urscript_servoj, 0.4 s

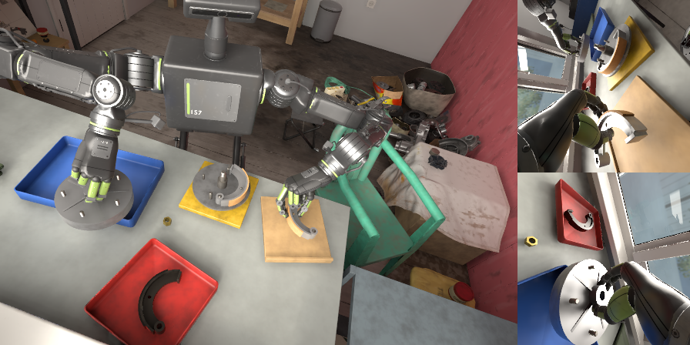R joints 126 55 -103 129 -107 92 -128, 425 -248 129, 7 -42 -90, 98 18 0, 34, tips 16 22 125, 24 70 125, 7 70 125, -10 43 56, -22 41 51. L joints 59 75 -42 121 106 -62 -58, 430 232 77, 50 -6 -87, 1 100 -6, 23, tips 16 -28 124, 24 -65 125, 6 -66 125, -10 -41 57, -22 -41 52. Torso joints 228. Base. Camera 853 12 733, -64 16 -76, 4 99 16
servoj([2.2011, 0.9682, -1.7932, 2.2565, -1.8713, 1.5989, -2.2369]) # right
rq_move(166) # right
set_thumb([0.016, 0.022, 0.125]) # right
set_index([0.024, 0.070, 0.125]) # right
set_middle([0.007, 0.070, 0.125]) # right
set_ring([-0.010, 0.043, 0.056]) # right
set_little([-0.022, 0.041, 0.051]) # right
servoj([1.0256, 1.3022, -0.7255, 2.1040, 1.8511, -1.0860, -1.0161]) # left
rq_move(194) # left
set_thumb([0.016, -0.028, 0.124]) # left
set_index([0.024, -0.065, 0.125]) # left
set_middle([0.006, -0.066, 0.125]) # left
set_ring([-0.010, -0.041, 0.057]) # left
set_little([-0.022, -0.041, 0.052]) # left
set_torso([0.228])
set_base([0.000, 0.000, 0.0000])

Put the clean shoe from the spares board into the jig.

servoj([2.2042, 0.9663, -1.7899, 2.2546, -1.8666, 1.6019, -2.2382]) # right
rq_move(205) # right
set_thumb([0.018, 0.050, 0.116]) # right
set_index([0.023, 0.056, 0.122]) # right
set_middle([0.006, 0.056, 0.120]) # right
set_ring([-0.011, 0.043, 0.055]) # right
set_little([-0.021, 0.041, 0.051]) # right
servoj([1.0374, 1.2937, -0.7229, 2.1073, 1.8507, -1.0982, -1.0032]) # left
rq_move(234) # left
set_thumb([0.018, -0.056, 0.114]) # left
set_index([0.022, -0.052, 0.121]) # left
set_middle([0.005, -0.052, 0.120]) # left
set_ring([-0.010, -0.043, 0.056]) # left
set_little([-0.021, -0.041, 0.051]) # left
